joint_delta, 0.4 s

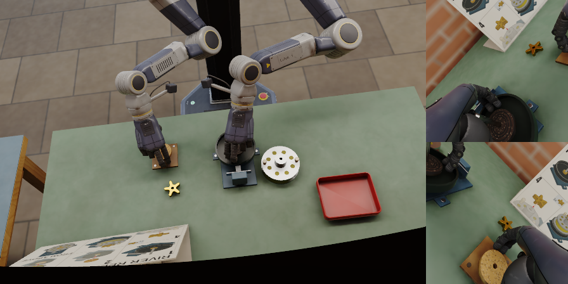R joints -48 40 79 100 -11 -83 -53, 512 -205 27, 0 0 -100, 96 26 0, 64, tips 15 8 124, 24 87 125, 6 86 125, -10 40 66, -21 39 60. L joints 25 60 -84 92 31 -72 52, 530 19 56, 0 0 -100, -97 26 0, 65, tips 15 -6 124, 24 -86 126, 6 -87 125, -10 -40 66, -22 -39 60. Torso joints 553. Base. Camera 1065 21 1023, -50 -6 -87, 4 99 -9

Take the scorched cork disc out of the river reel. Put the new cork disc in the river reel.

R500500500500500500500473t500510500i500493500m500493500r500500499l500500500 L500500500500500500500485t500492500i500507500m500508500r500500499l500500500 B500500500
